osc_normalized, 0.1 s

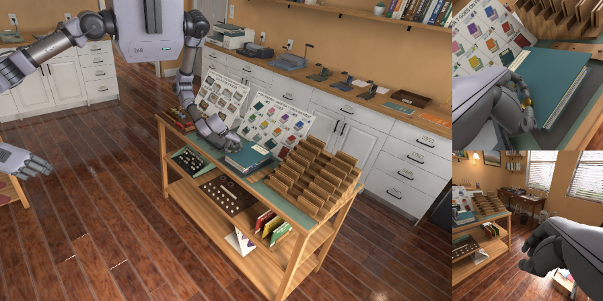R 420 -479 307, -19 49 -85, 81 57 15, 14, tips 15 32 125, 22 62 125, 5 61 126, -11 40 66, -27 37 60. L 283 336 49, -1 1 -100, -17 -99 0, 7, tips 17 -32 107, 22 -62 109, 5 -45 62, -12 -42 56, -28 -40 51. Base. Camera 1247 -357 867, -68 46 -56, 51 86 8

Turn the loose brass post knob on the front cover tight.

[0.000, 0.000, 0.000, 0.000, 0.000, 0.000, 0.71, 0.000, 0.000, 0.000, 0.000, 0.000, 0.000, 0.000, 0.000, 0.000, 0.000, 0.000, 0.000, 0.000, 0.000, 0.000, 0.000, 0.000, 0.000, 0.004, 0.004, -0.042, 1.00, 0.000, 0.000, 0.000, 0.000, 0.000, 0.000, 0.000, 0.000, 0.000, 0.000, 0.000, 0.000, 0.000, 0.000, 0.000, 0.000, 0.000, 0.000]
